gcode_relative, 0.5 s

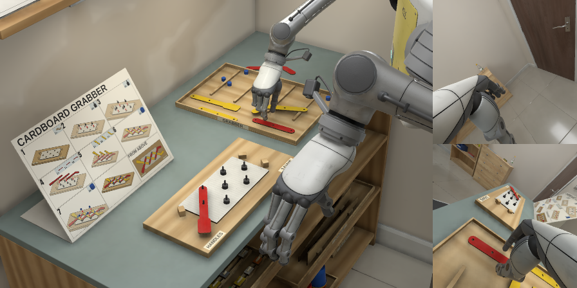R 399 -477 43, -1 -2 -100, 46 89 -2, 17, tips 15 27 134, 16 74 135, 7 47 80, -11 43 71. L 325 506 480, 0 -1 -100, -64 -76 0, 104, tips 9 10 133, 25 -112 135, 6 -113 135, -11 -113 131. Base. Camera 345 1254 1159, 10 -81 -58, -99 -10 -4

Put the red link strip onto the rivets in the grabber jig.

T1 G91 G1 X6.0 Y6.0 Z-0.9 A0.9 B-0.3 C0.1 S16.0
